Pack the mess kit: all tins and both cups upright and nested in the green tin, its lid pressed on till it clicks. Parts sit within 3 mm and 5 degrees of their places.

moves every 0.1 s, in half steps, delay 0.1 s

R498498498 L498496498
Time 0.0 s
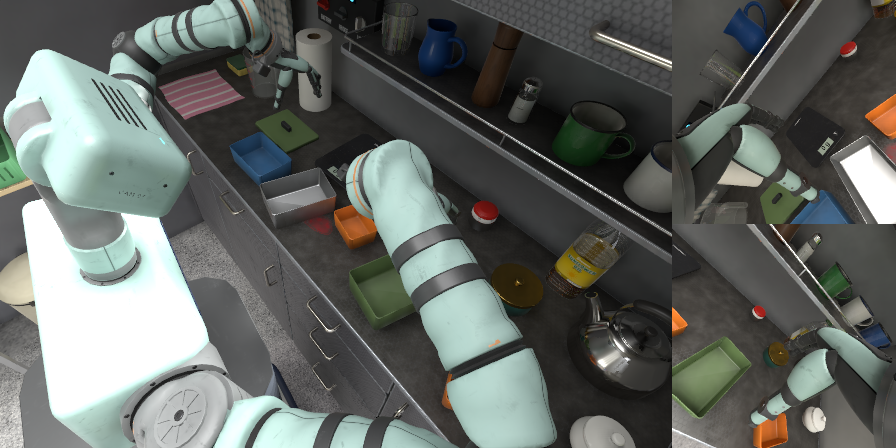C551 R533617339500600500585500553081t513490603i518589604m503590605e532586255 L481618431500600500415500448081t513510603i518411604m503410605e397602445

Lm500501500
Li498500500m500516499
Li496500500m500537488
Li496500500m501548468
L498498498i497500500m502537463
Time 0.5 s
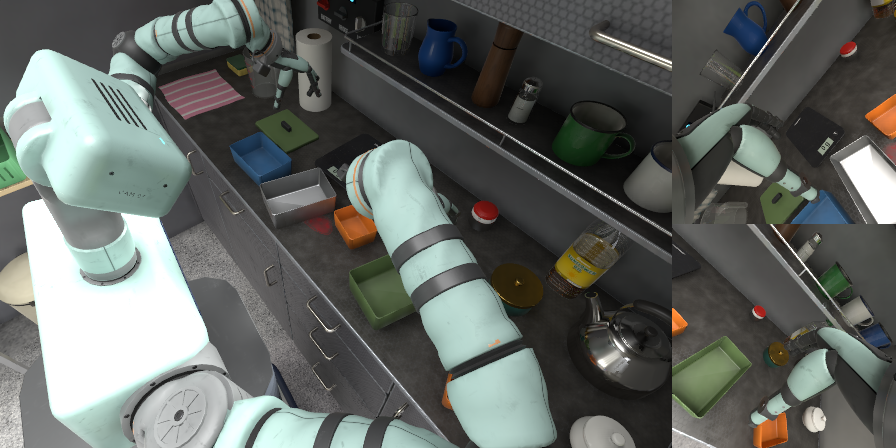C551 R533617339500600500585500553081t513490603i518589604m503590605e532586256 L481618431500600500415500448074t513510603i515411604m503436600e397602445

Lm502518472
Lm501505487
Lm500502494
Lm500500496
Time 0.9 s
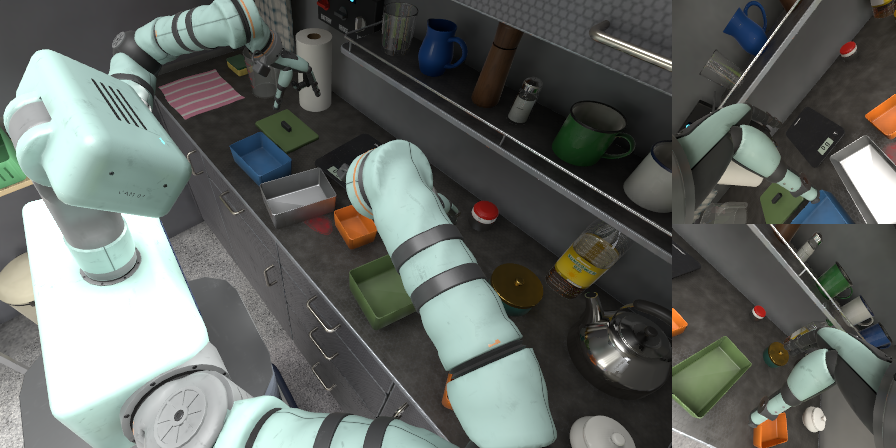C551 R533617339500600500585500553081t513490603i518589604m503590605e532586256 L481618431500600500415500448060t513510603i513411604m505464566e397602445

Rm500499500 Lm500500497
Ri498500500m500484499
Ri496500500m500463488 Lm500500499
Ri496500500m501452468
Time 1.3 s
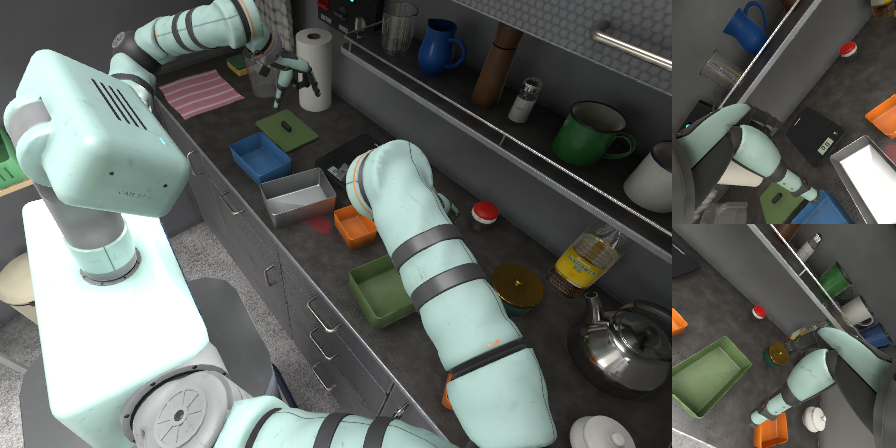C551 R533617339500600500585500553081t513490603i517589604m503581605e532586256 L481618431500600500415500448061t513511603i513411604m505464563e397602445

Ri497500500m502463463
Rm502482471
Rm501495487
Rm500498494
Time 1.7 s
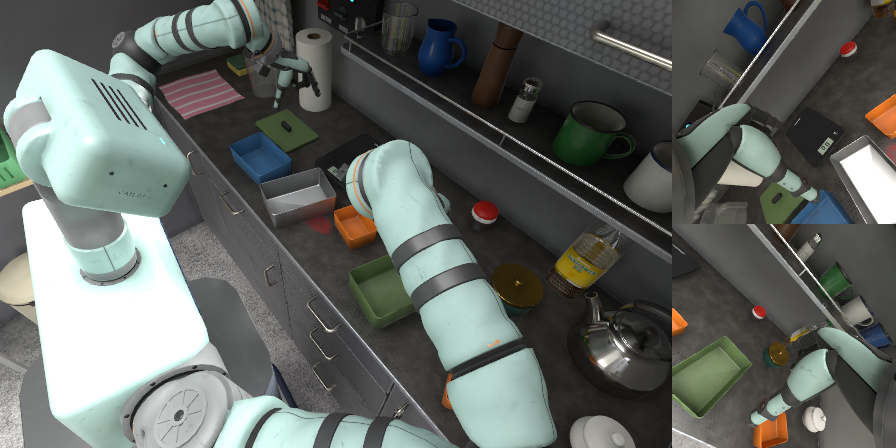C551 R533617339500600500585500553061t513490603i513589604m505537568e532586256 L481618431500600500415500448061t513511603i513411604m505464563e397602445

Rm500500496
R505506490500504500500t500506501i499495501 L498502496500504500500t500495501i500504501
R512520481500512500500t500511501i499489501 L498508496500512500500
R524540468500520502500t500512501i500488501 L497520494500522500500i500505501
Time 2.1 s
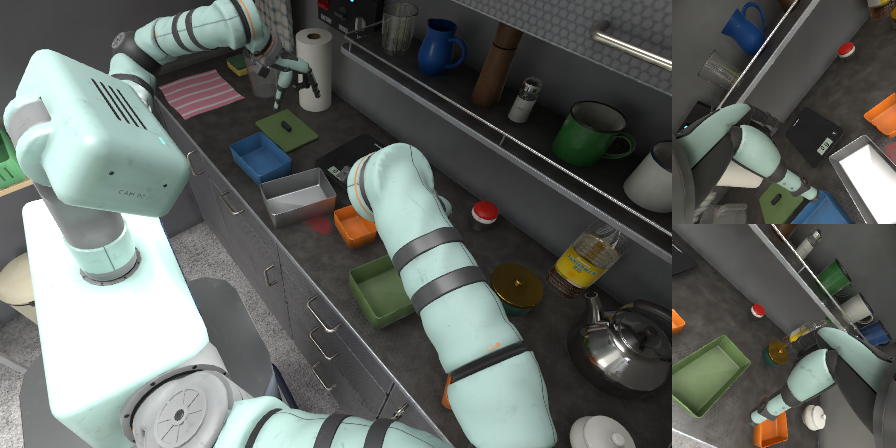C551 R534619338500600500586500550056t513492604i513586605m505537563e532587255 L481619431500600500413500450057t513508604i513413605m505464563e397603445

R537558454500530502500t500506501i500494501 L497530492500530500500t500496501i500505501
R544570445498536502500t500512501i501489501m500500498 L497536492500534500500t500498500i500502500
R545572443498536504500t500502500i500497500m500500499 L497538490500536500500
R544572445500538504500t500501499m500500501 L495538489500538500500
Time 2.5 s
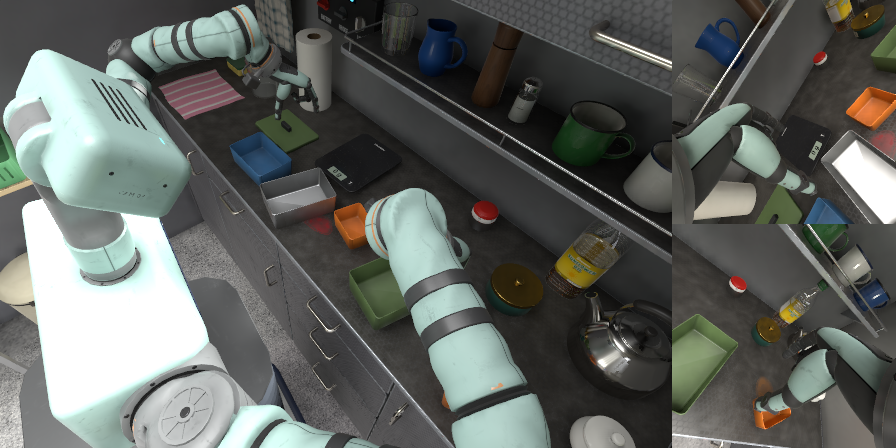C551 R542632328498600499596502529038t513505605i513573606m505537562e532592248 L481626429500600500404499471050t513504605i513418605m505464563e392607445

R544574445500538502500t500500499i500501499m500500501 L495538491500538500500
R545574443498538502500t500505500i500493500 L497538492500538498500
R547574443500538502500t501520499i501479498m500500497 L497538492500538500500
R546574445500536502500t500504500i500496500m500500499 L495538491500536500500
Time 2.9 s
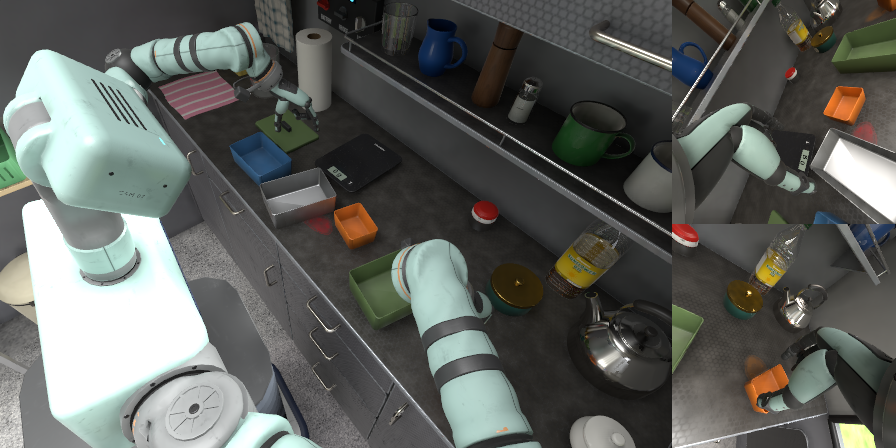C551 R552649316495600500600505500033t513507605i513570606m505537562e532598241 L480635428500600500400500500050t513504604i513418605m505464563e388612445

R544574445500536502500t500496500i500507500m500500501 L495538489500536500500
R542574446500538502500m500500502 L495538491500538500500e512544503
R540574448500536502500m500500501 L497538492500538500500
R533564459500530502500 L497538492500536500500
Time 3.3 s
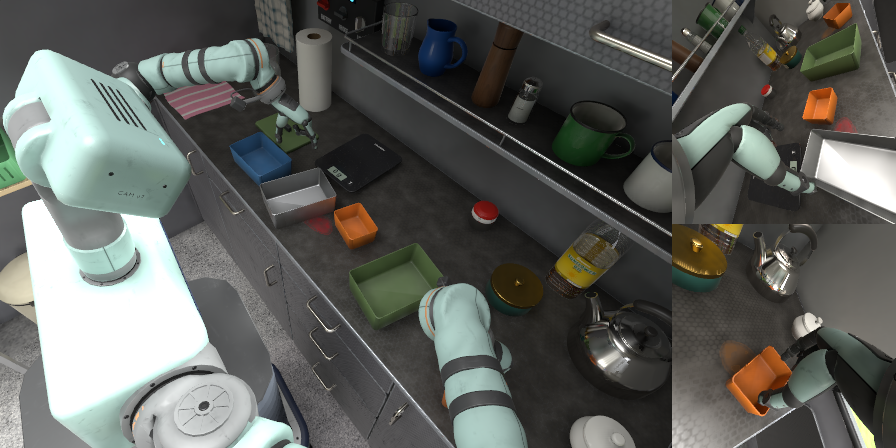C551 R562667304493600502596508472034t513508605i513571606m505537563e531605237 L480644426500600500404500529051t513504604i513418605m505464563e388620446

R521544474500520500500 L495538491500536500500
R509522487500510500500 L495538491500538500500
R501506494500504500500 L495538491500538500500
L495538491502536500500
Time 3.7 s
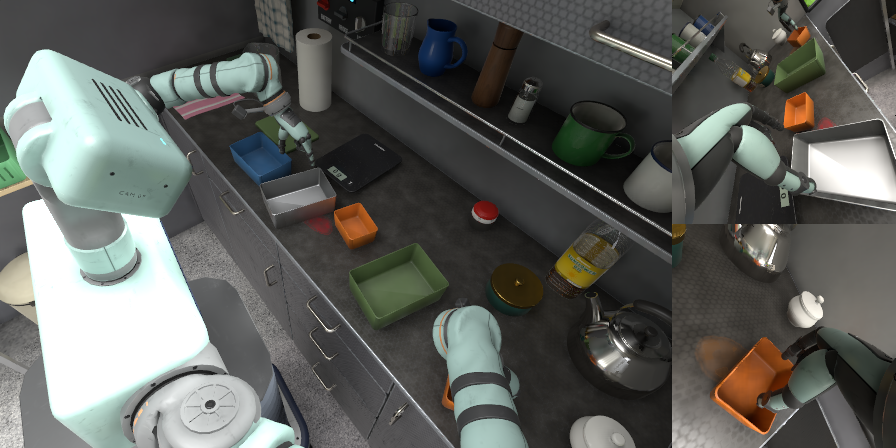C551 R567676299492600503591509460036t513506605i513573605m505537563e532610237 L479654424500600500416500555051t513504604i513418605m505464563e390628446

L495538491502536500500
L497538492500538500500
L497538492500538500500
L497536492500536500500
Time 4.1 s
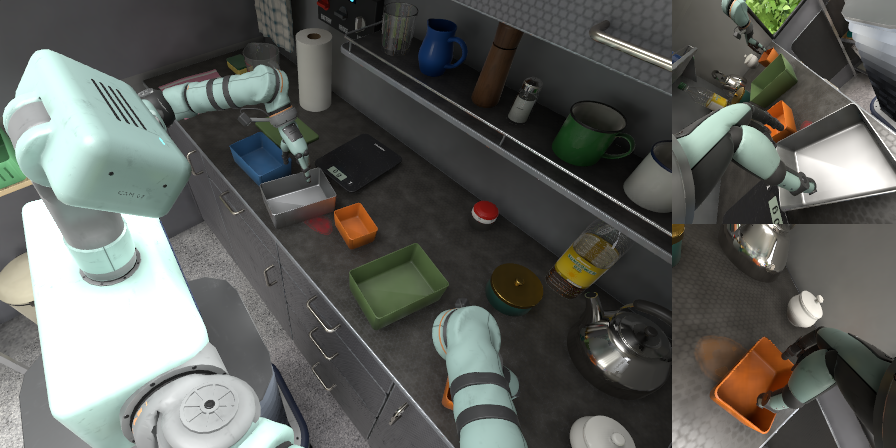C551 R567676299492600503591509460036t513506605i513573605m505537563e532610237 L479663423501600500435501576051t513504604i513418605m505464563e394636445

L497538492500536502500
L497532494500530500500
L496522496500522500500
L496510498502514500500
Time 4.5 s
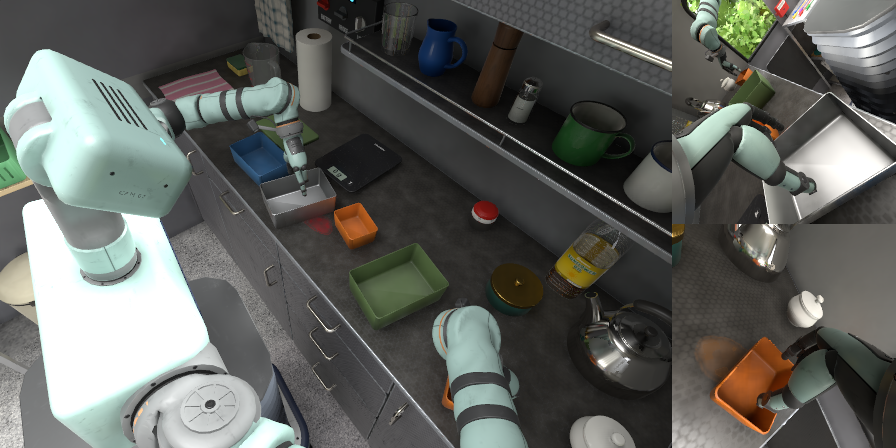C551 R567676299492600503591509460036t513506605i513573605m505537563e532610237 L478671421500600499456501590051t513504604i513418605m505464563e399642445

L498502500
hold
hold
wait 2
R498496498 L498494498
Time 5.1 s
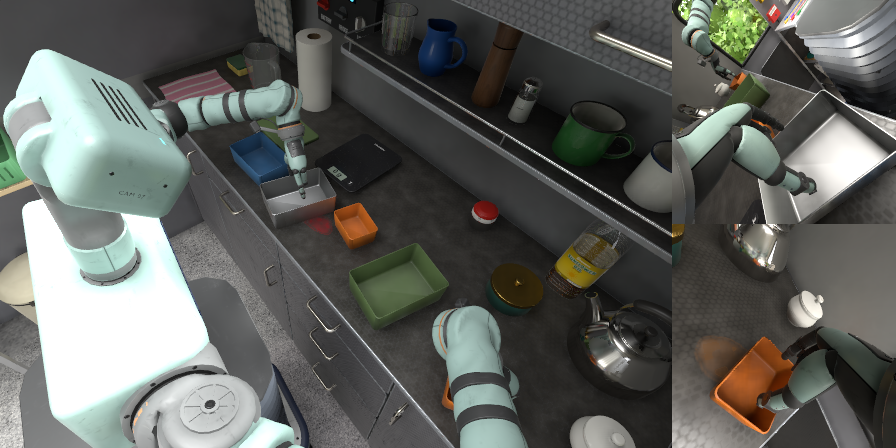C551 R567675299492600503591509460036t513506605i513573605m505537563e532610237 L478672421500600500460500592051t513504604i513418605m505464563e400643444

R496494498 L496494498
hold
hold
L498498500
L500510500
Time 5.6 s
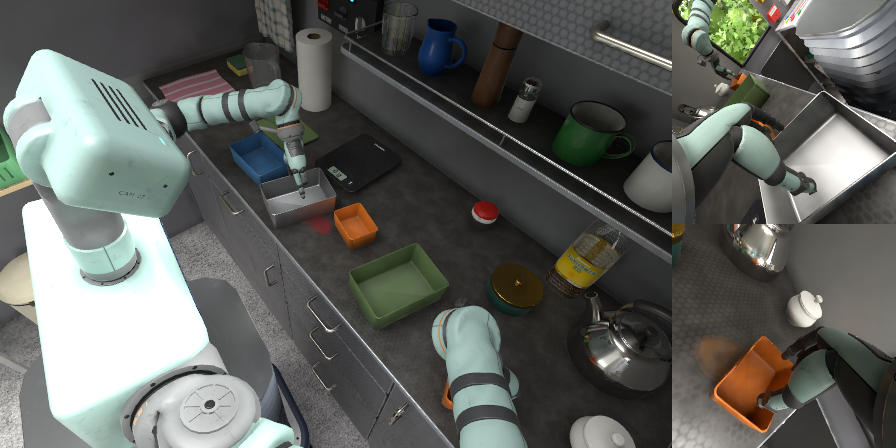C551 R566675299492600503591509460036t513506605i513573605m505537563e532610236 L478672421500600500460500592051t513504604i513418605m505464563e400642444

L500522498
L500532498
L498536498
L498528498
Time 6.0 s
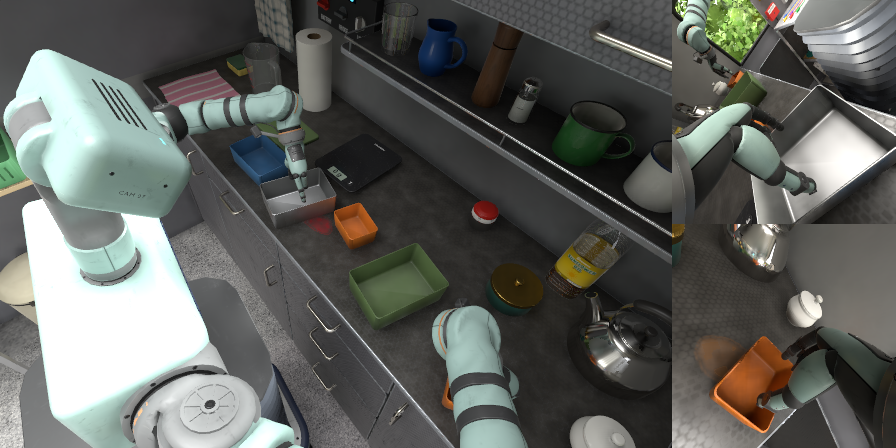C551 R566675299492600503591509460036t513506605i513573605m505537563e532610236 L478677421500600500460500592051t513504604i513418605m505464563e400645444

L498516500
L498506500
hold
hold
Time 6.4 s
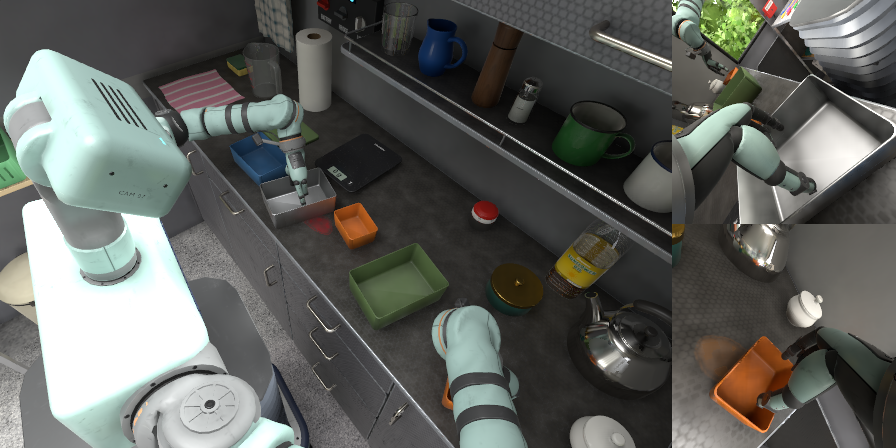C551 R566675299492600503591509460036t513506605i513573605m505537563e532610236 L478681421500600500460500592051t513504604i513418605m505464563e400648443

L498496498t500506499i504498500
Lt500514496i506484495
Lt501518494
Li503486494
Lt501519491i503483492
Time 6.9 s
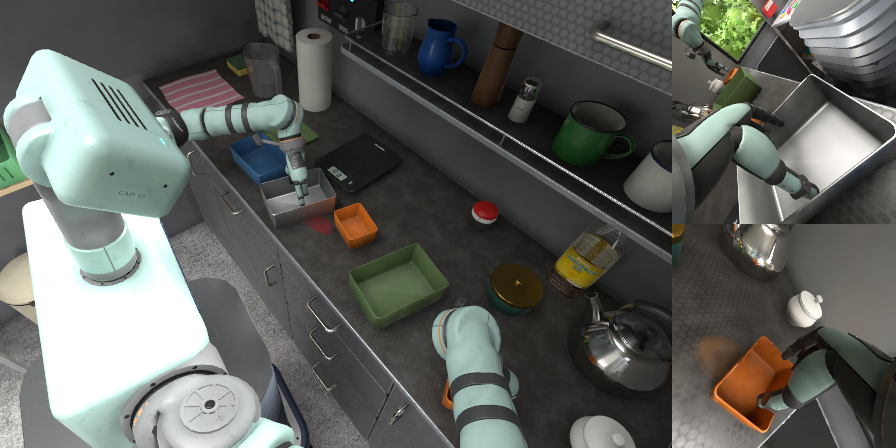C551 R566675299492600503591509460036t513506605i513573605m505537563e532610236 L478681421500600500460500592059t513509603i518412604m505464563e400648443

Lt502519491
Lt503519490
Lt503519490i501483492
Li499483492
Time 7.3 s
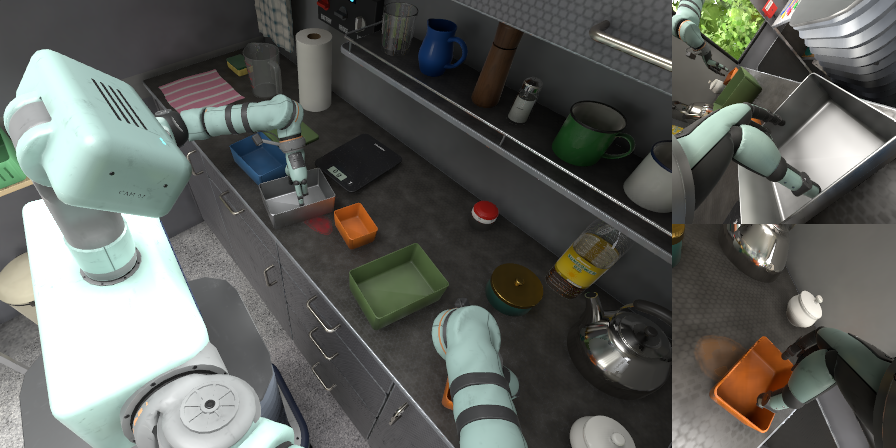C551 R566675299492600503591509460036t513506605i513573605m505537563e532610236 L478681421500600500460500592059t516510604i520413605m505464563e399648443

Lt499520489i498483492
hold
hold
L498488500e508504499
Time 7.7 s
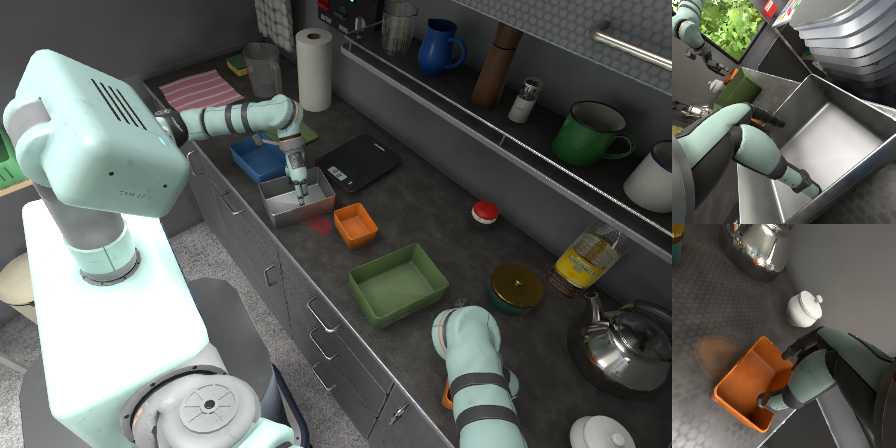C551 R566675299492600503591509460036t513506605i513573605m505537563e532610236 L478681421500600500460500592059t515511603i517414605m505464563e399648443

L500474498e508494503
L500454496
L503436492
L512422483
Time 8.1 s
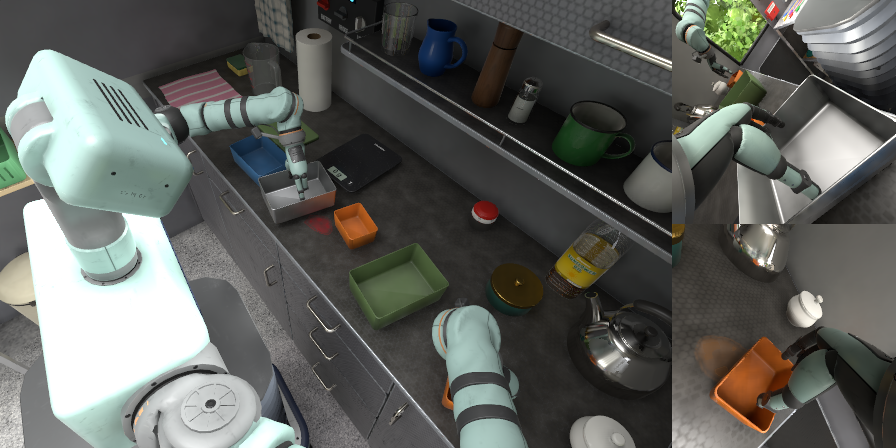C551 R566675299492600503591509460036t513506605i513573605m505537563e532610236 L479674421500600500460500592059t515511603i517414605m505464563e400646443

L523420470
L539444452
L555470436498498500500
L565486425
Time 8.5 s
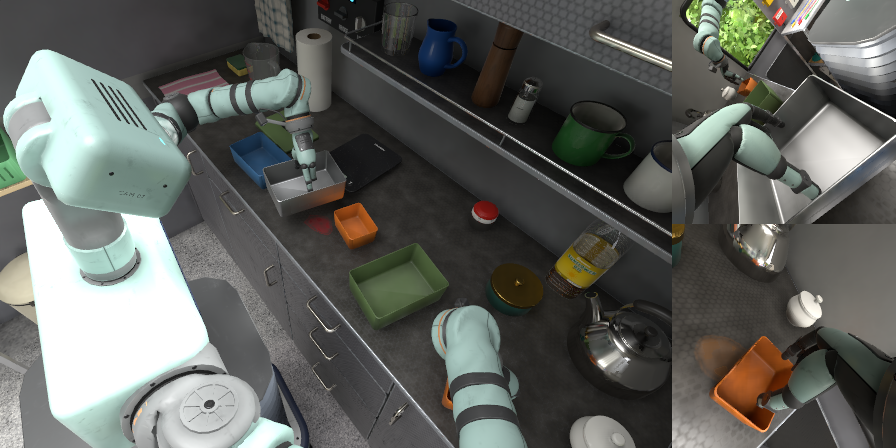C551 R566675299492600503591508460036t513506605i513573605m505537563e532610236 L486661413500600500459500591059t515511603i517414605m505464563e408638445

L567494421
L569496417e592518470
L569496417e593516464
L569496419500498498500e589510459
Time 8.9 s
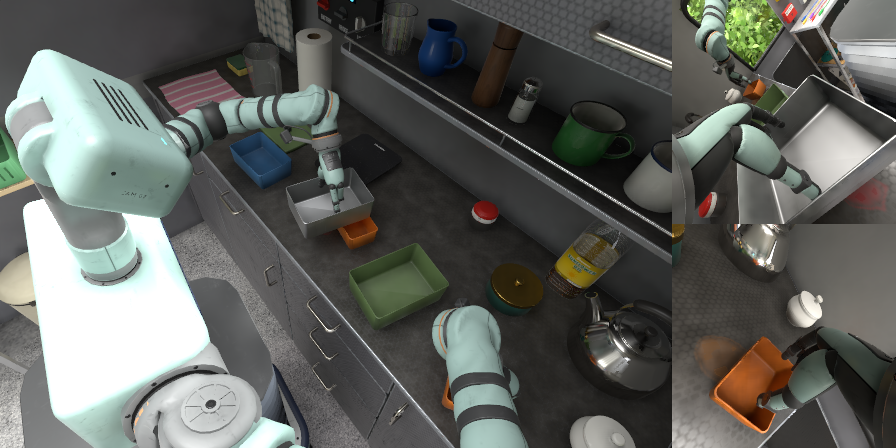C551 R566675299492600503591509460036t513506605i513573605m505537563e532610236 L501660396499600500459500591059t515511603i517414605m505464563e427640441

L569498419
L569498417
L569496419498498498500
L569496419
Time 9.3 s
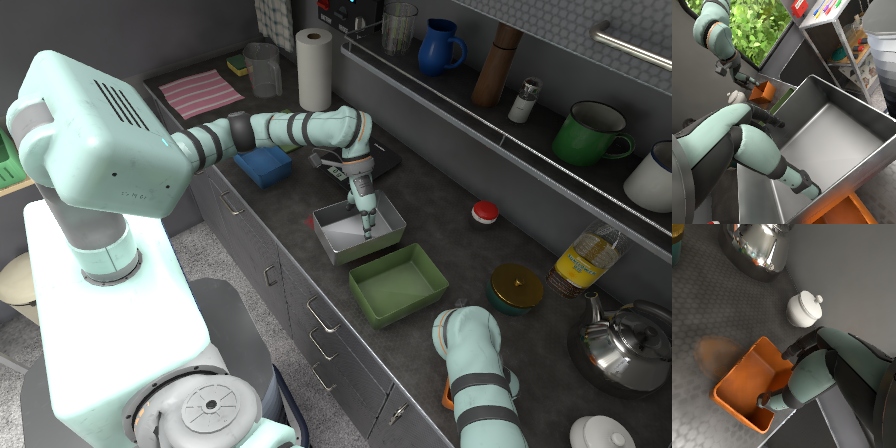C551 R566675299492600503591509460036t513506605i513573605m505537563e532610236 L517660378499600500458499591059t515511603i517414605m505464563e446641431

L569498419
L567498423
L558500430500498498500
L539502452
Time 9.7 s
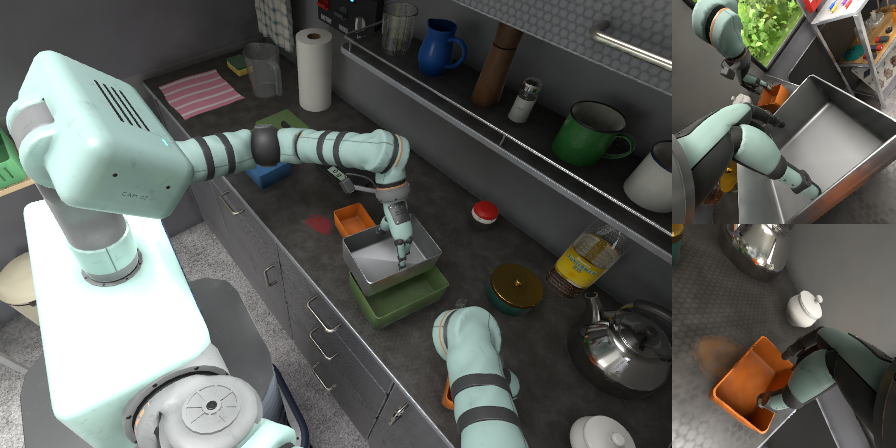C551 R567675299492600503591509460036t513506605i513573605m505537563e532610236 L532660360499600500458500591059t515511603i517414605m505464563e462638417

L521502474
hold
L498498500
hold
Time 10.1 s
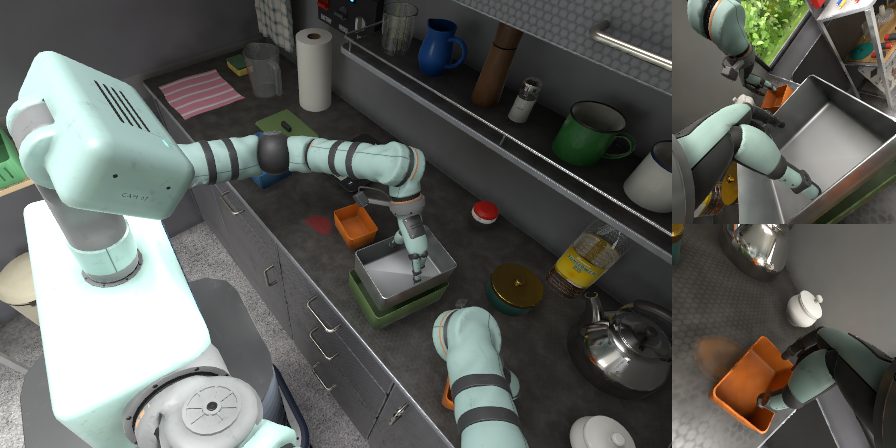C551 R566675299492600503591509460036t513506605i513573605m505537563e532610236 L537661355500600500457500590059t515511603i517414605m505464563e467637410

hold
L494510499496500498500
L492524499494502495500
L494540501
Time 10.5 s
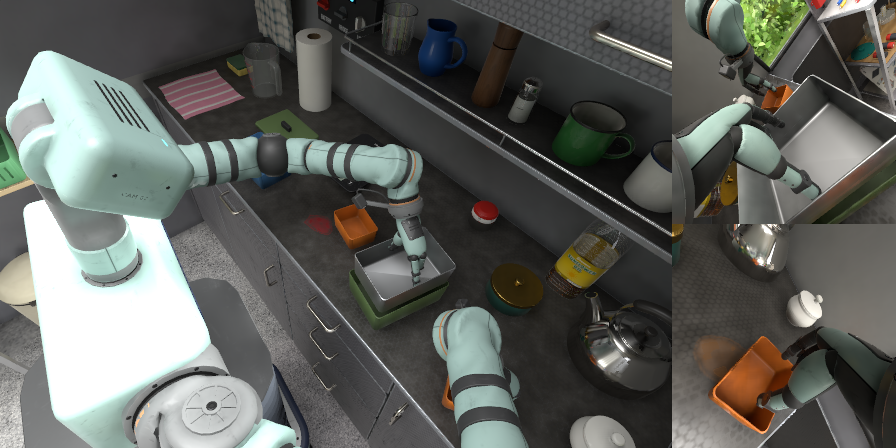C551 R567675299492600503591509460036t513506605i513573605m505537563e532610236 L537664355501600498457502590059t515511603i517414605m505464563e467639410

L496552502
L496552502
L496544500
L496534500
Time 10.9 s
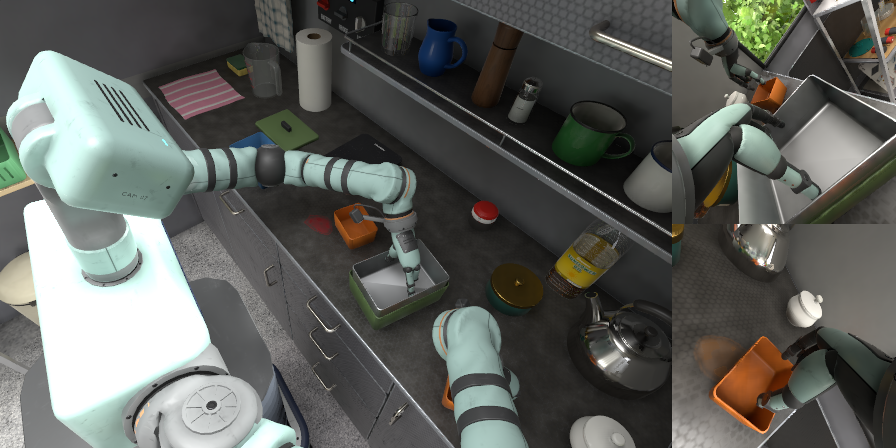C551 R566675299492600503591509460036t513506605i513573605m505537563e532610236 L537675355502600498458503591059t515511603i517414605m505464563e464646410

L496526500
L498516502
L498508502
hold
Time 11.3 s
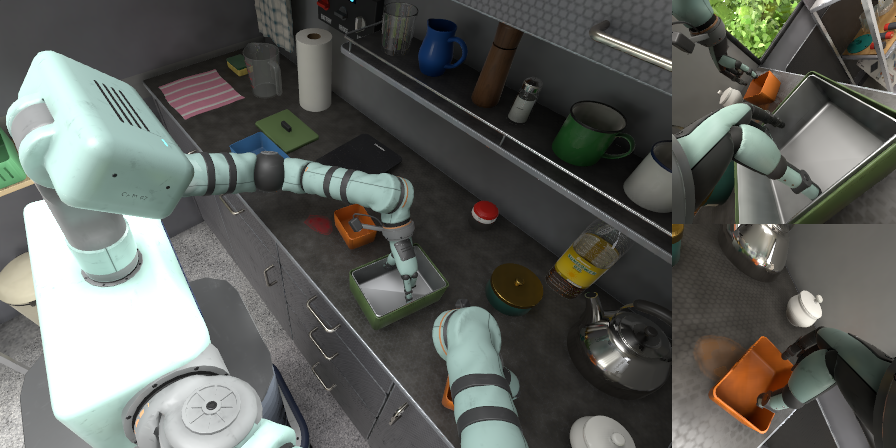C551 R566675299492600503591509460036t513506605i513573605m505537563e532610236 L537680355502600498458503591060t515511603i517415605m505464563e463650409

hold
hold
L496500502t498493502i496506500
L496498502
L498494502
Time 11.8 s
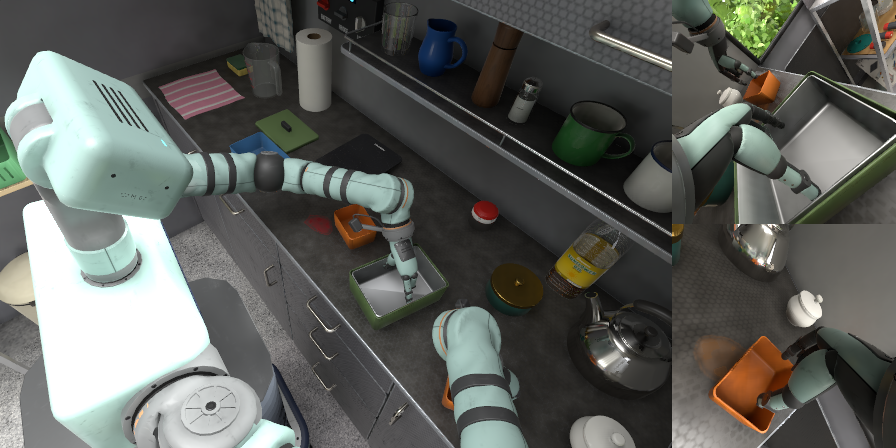C551 R566675299492600503591509460036t513506605i513573605m505537563e532610236 L536681355502600498458503591058t514511603i515416605m505464563e463650409

L498484502t499495501
L496464502500498500500t500497500
L492442503500494500500t500497500i500501500
L480430520500482500500e491476529
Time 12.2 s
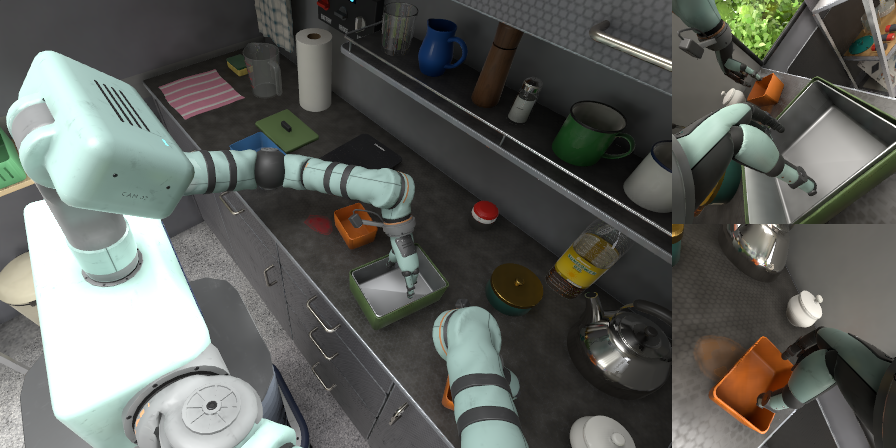C551 R566675299492600503591509460036t513506605i513573605m505537563e532610236 L536676355502600498457503590048t513503605i513421605m505464563e463648409

L463430540500470500500t500498499
L445446562500466500500t500496501i500506501
L433464577500464502500t500483501i501518500m500500498
L429478583500462502500t500499500i500499500m500499500
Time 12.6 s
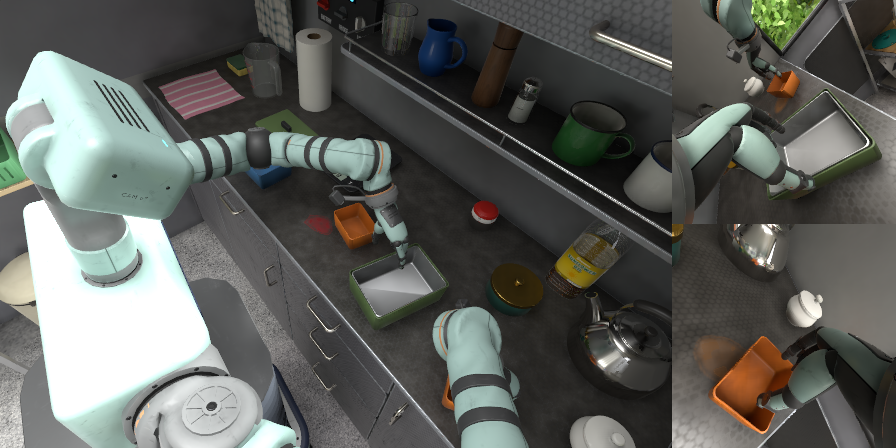C551 R566675299492600503591509460036t513506605i513573605m505537563e532610236 L528663366503600498438503578043t513500605i513424606m505464563e457643421

L429486583500462502500m500499500
L429494583500462502500m500500501
L428496585500462502500e404494552
L426498584500462502500e401492543
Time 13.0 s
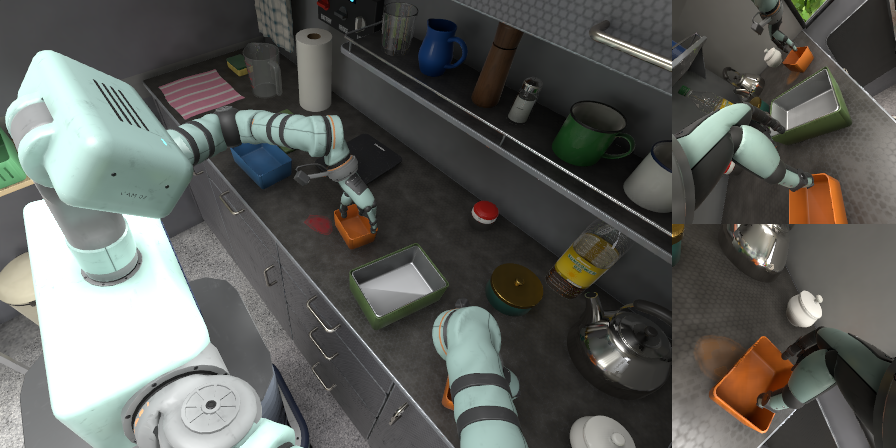C551 R566675299492600503591509460036t513506605i513573605m505537563e532610236 L512661384503600499418503557043t513499605i513422605m505463562e438641436

L426500584500462502500e400484535
L428500585502462502500e396478529
L428498585502462502500e397472521
L427498582500460502500
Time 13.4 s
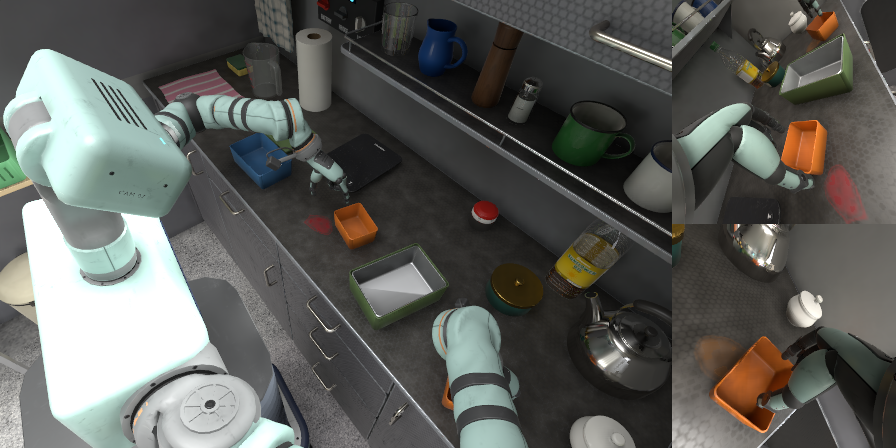C551 R566675299492600503591509460036t513506605i513573605m505537563e532609236 L497661402503600500405503531045t513500605i513422605m505463563e415637445

L426500584500460502500
L428498585500462502500
L429498583500462502500
L429498583502462502500
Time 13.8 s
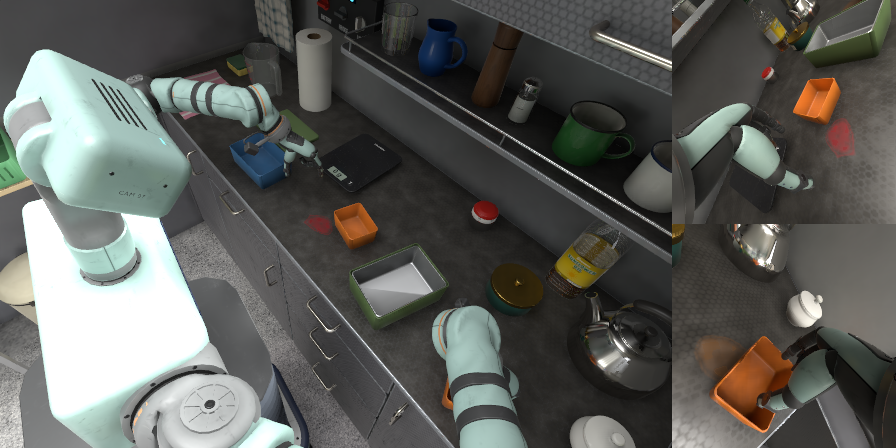C551 R566675299492600503591509460036t513506605i513573605m505537563e532610236 L481661421502600499400502501045t513500605i513422605m505463563e390628446

L429498583502462502500
L429498583500462502500
L431502579500462502500e477324433
L431506577500462502500e507346432
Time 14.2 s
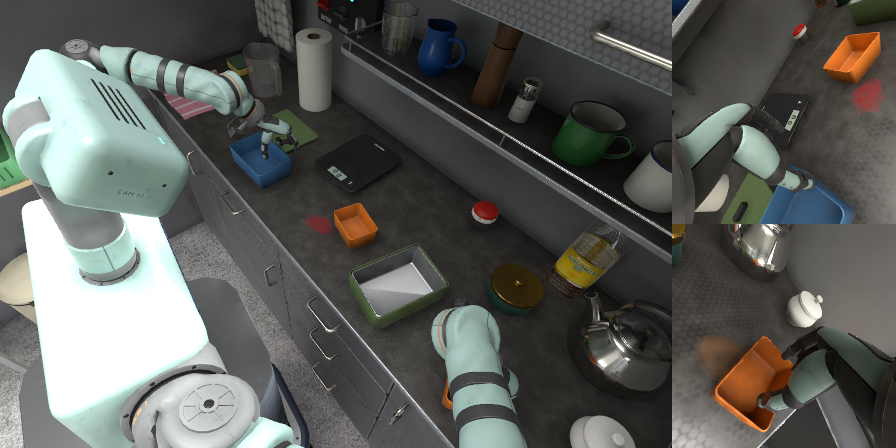C551 R566675299492600503591509460036t513506605i513573605m505537563e532610237 L466661440501600499404501472045t513500605i513422605m505463563e372604438

L431512579502462502500e509410451
L438528574502462500500
L447546561500464500500
L464548538500472500500
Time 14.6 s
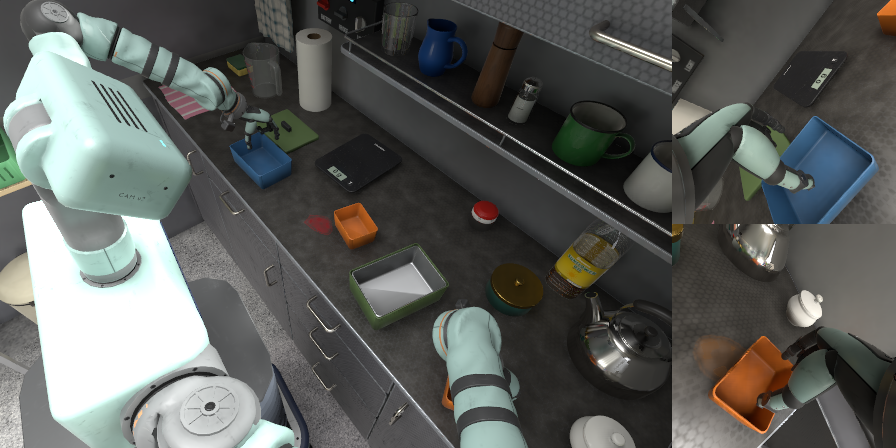C551 R566675299492600503591509460036t513506605i513573605m505537563e532610237 L452667456501600500416501446045t513500605i513422605m505463563e373582427

L484540516500482500500
L496522502
hold
L500496496502498500500
